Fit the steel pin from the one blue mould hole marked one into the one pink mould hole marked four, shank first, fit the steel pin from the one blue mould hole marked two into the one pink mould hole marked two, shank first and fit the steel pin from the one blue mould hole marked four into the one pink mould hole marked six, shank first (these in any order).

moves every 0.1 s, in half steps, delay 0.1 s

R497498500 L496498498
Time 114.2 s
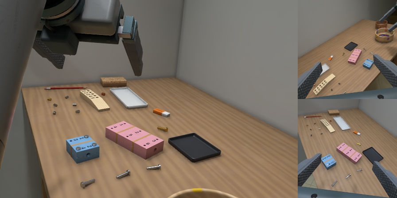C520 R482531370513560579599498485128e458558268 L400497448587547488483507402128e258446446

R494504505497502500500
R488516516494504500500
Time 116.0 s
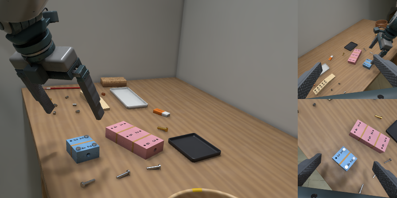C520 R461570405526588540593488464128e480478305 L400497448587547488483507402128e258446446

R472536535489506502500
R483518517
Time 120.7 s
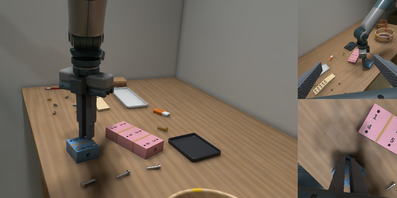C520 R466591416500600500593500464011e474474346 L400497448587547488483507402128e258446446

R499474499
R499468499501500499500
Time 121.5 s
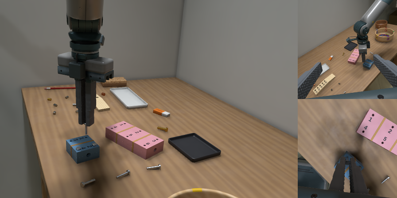C520 R466581416500600502593500464011e474469342 L400497448587547488483507402128e258446446

hold
hold
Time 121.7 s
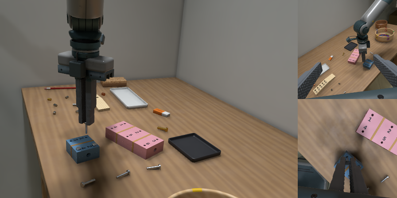C520 R466581416500600502593500464011e474469342 L400497448587547488483507402128e258446446

R504490507
R513482518
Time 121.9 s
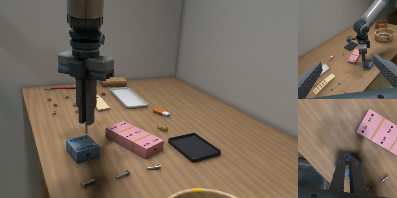C520 R466580416500600502593500464011e474469342 L400497448587547488483507402128e258446446

R532480536499500501500
R548484554497500500500
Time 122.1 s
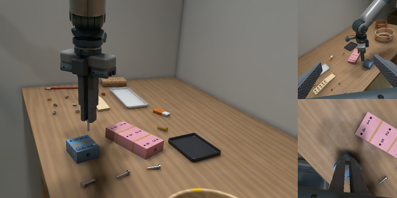C520 R468579418500600502593500464011e473469342 L400497448587547488483507402128e258446446

R560494565e489530563
R558504566499500499500
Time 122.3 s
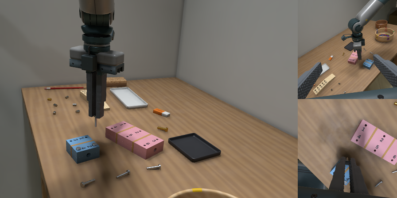C520 R473578423500600501593501464011e473470346 L400497448587547488483507402128e258446446

R545514548
R528516531
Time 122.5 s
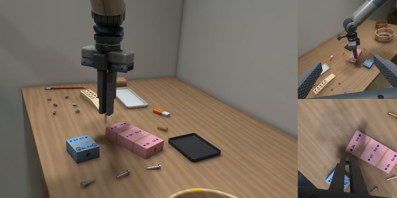C520 R478579429500600500593500464011e472473351 L400497449587547488483507402128e258446446

R513514515
R504510504
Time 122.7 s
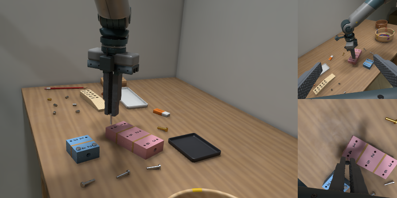C520 R481581432500600500593500464011e471475355 L400497448587547488483507402128e258446446

hold
hold
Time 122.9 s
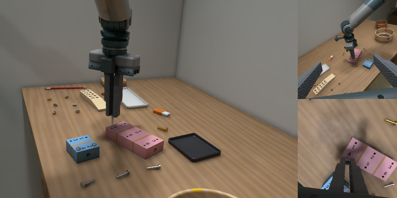C520 R481581432500600500593500464011e471476356 L400497448587547488483507402128e258446446

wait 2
R496502498
R496508498
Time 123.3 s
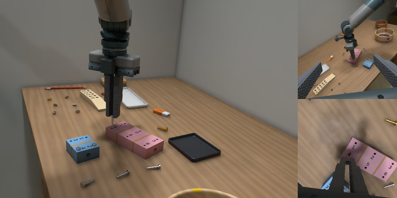C520 R481582432500600500593500464011e471476356 L400497448587547488483507402128e258446446

R496512498
R497512497
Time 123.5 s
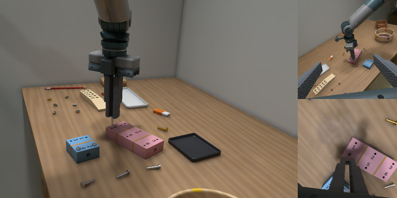C520 R481582432500600500593500464011e471476356 L400497448587547488483507402128e258446446

R499508499500500500500
hold
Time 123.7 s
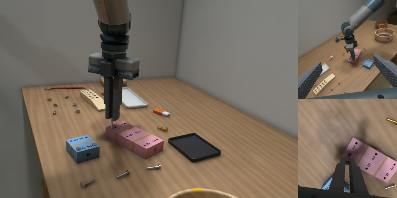C520 R481584432500600500593500464011e471477356 L400497448587547488483507402128e258446446

hold
hold
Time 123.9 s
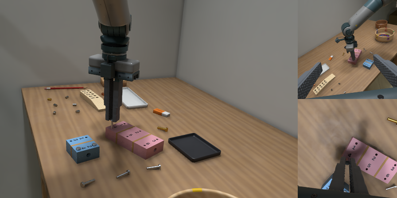C520 R481585432500600500593500464011e471478357 L400497448587547488483507402128e258446446

R496504498
R496512498
R497520497
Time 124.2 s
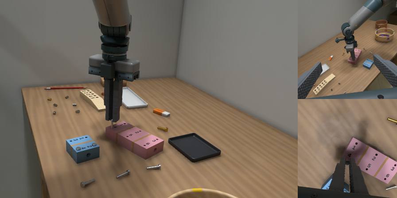C520 R481585432500600500593500464011e471478357 L400497448587547488483507402128e258446446

R499524499
R499524499
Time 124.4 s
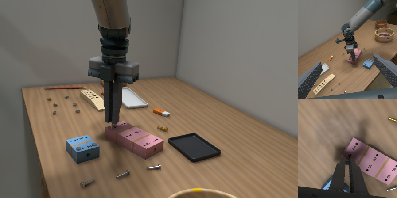C520 R481587432500600500593500464011e471478357 L400497448587547488483507402128e258446446

R499522499
R499512499e495506515
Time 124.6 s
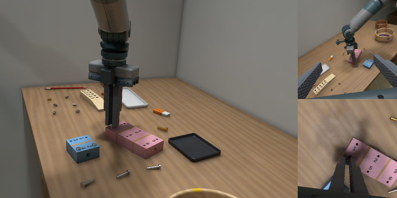C520 R481589432500600500593500464011e471480358 L400497448587547488483507402128e258446446

hold
hold
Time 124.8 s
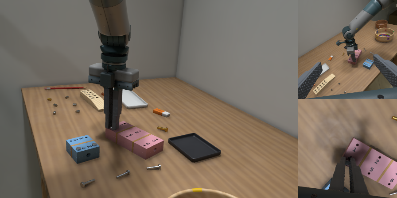C520 R481591432500600500593500464011e471480359 L400497448587547488483507402128e258446446

hold
hold
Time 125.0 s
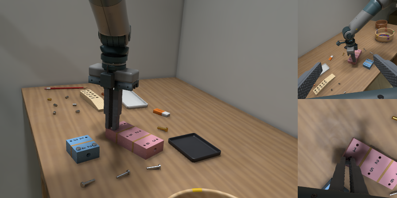C520 R481591432500600500593500464011e471480359 L400497448587547488483507402128e258446446

R497498497500500500510
R497496497500500500515
hold
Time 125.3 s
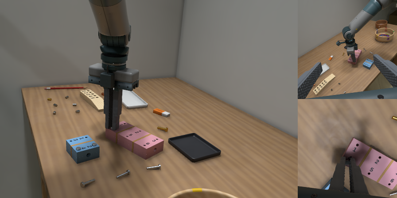C520 R481591432500600500593500464021e471480359 L400497448587547488483507402128e258446446

R497494500
R497482500
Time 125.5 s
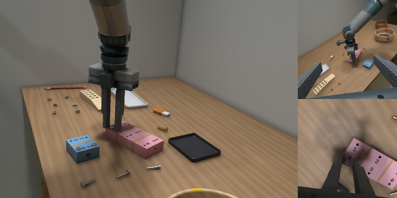C520 R481591432500600500593500464026e471480359 L400497448587547488483507402128e258446446

R496468496
R489454472
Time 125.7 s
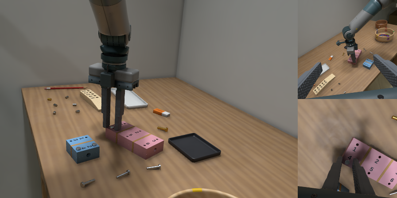C520 R481590432500600500593500464026e471479359 L400497448587547488483507402128e258446446

R481450442
R473462412
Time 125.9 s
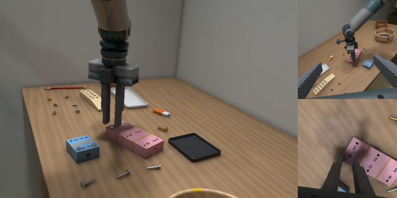C520 R480587431500600500593500464026e471477357 L400497449587547488483507402128e258446446

R467480396
R467502396e520488420
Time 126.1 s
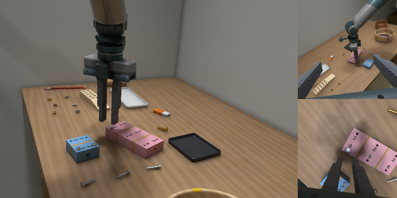C520 R478583424500600501593500464026e472473349 L400497448587547488483507402128e258446446

R469518410e520504435
R478530439
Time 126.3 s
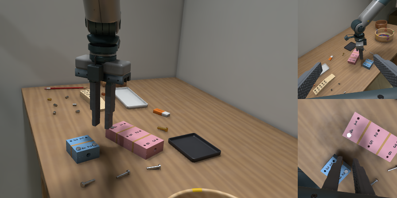C520 R475582414500600501593500464026e474470341 L400497448587547488483507402128e258446446

R488532468
R497522487
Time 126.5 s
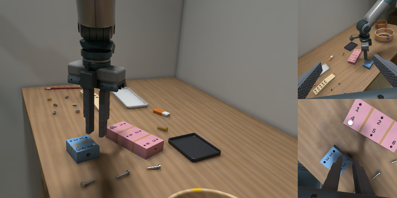C520 R473585408500600501593500464026e476471336 L400497448587547488483507402128e258446446

R496510496
hold
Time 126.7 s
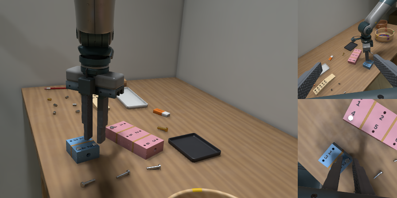C520 R473588407500600500593500464026e476472336 L400497448587547488483507402128e258446446

hold
hold
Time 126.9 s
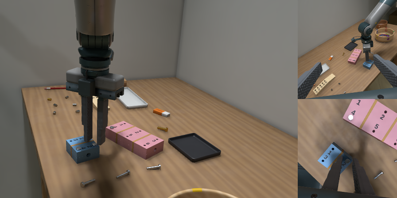C520 R473588407500600500593500464026e476473336 L400497449587547488483507402128e258446446

R499502499500500500495
R499508499
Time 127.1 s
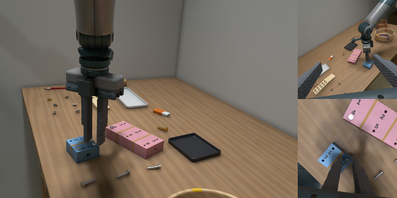C520 R473588406500600500593500464026e476473336 L400497448587547488483507402128e258446446

R496510498
R496510498
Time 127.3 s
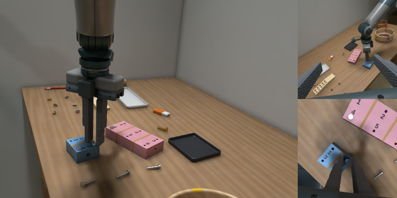C520 R473589406500600500593500464021e476473336 L400497448587547488483507402128e258446446

hold
hold
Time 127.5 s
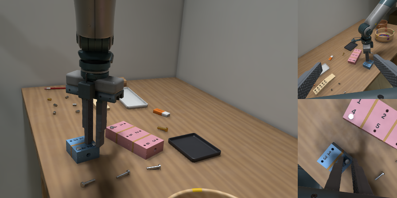C520 R473590406500600500593500464021e476473336 L400497448587547488483507402128e258446446

hold
R499498499
R500500500
hold
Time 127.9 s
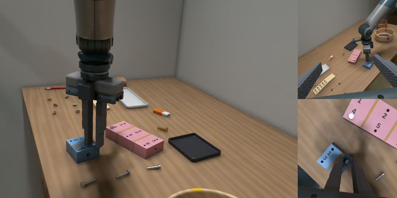C520 R473591406500600500593500464021e476474337 L400497448587547488483507402128e258446446

hold
hold
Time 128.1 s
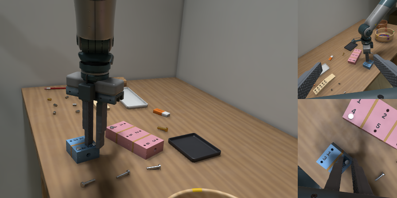C520 R473591406500600500593500464021e476474337 L400497448587547488483507402128e258446446

R499498499499498499479
hold
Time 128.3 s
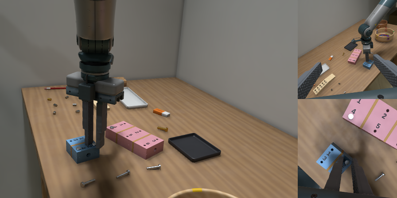C520 R473591406500600500593500464018e476474337 L400497448587547488483507402128e258446446

R499498499500500500500
hold
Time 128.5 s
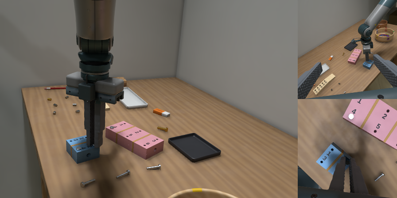C520 R473591406500600499594500465011e476474337 L400497448587547488483507402128e258446446

R497496500
R497490500500500497500
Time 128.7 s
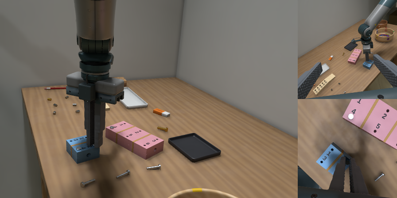C520 R473591406500600500593500464011e476474337 L400497448587547488483507402128e258446446

R496484498499500496500
R496474498
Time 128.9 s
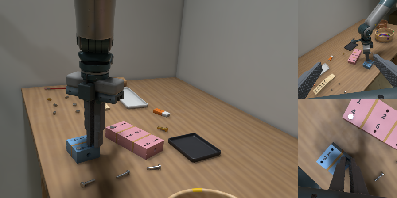C520 R473591407501600500593499464011e476473337 L400497448587547488483507402128e258446446

R496468498
R499464499
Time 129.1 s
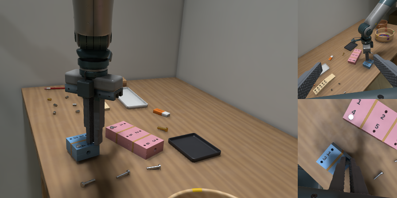C520 R473589407502600499593498464011e476472337 L400497448587547488483507402128e258446446

R499462499
R499460499
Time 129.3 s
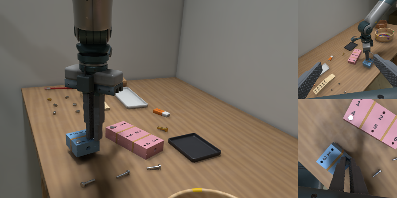C520 R473586406502600499593498464011e475471336 L400497448587547488483507402128e258446446

R496464498
hold
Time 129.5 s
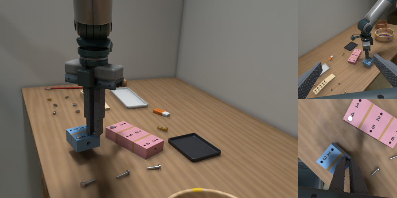C520 R473582406502600499593498464011e475469335 L400497448587547488483507402128e258446446

R497488500
hold
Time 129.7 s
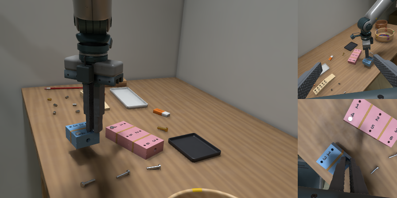C520 R473581406502600499593498464011e475468334 L400497448587547488483507402128e258446446

hold
hold
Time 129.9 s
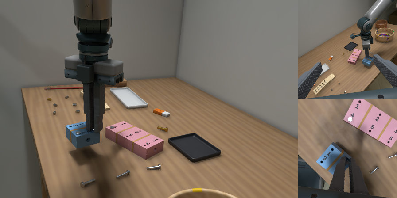C520 R473581407502600499593498464011e475468334 L400497448587547488483507402128e258446446

R497502497
R497508497
R497518497501500501500
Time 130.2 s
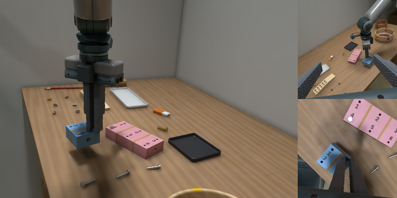C520 R473581407502600499593498464011e475468334 L400497448587547488483507402128e258446446

R499522499
R499524499
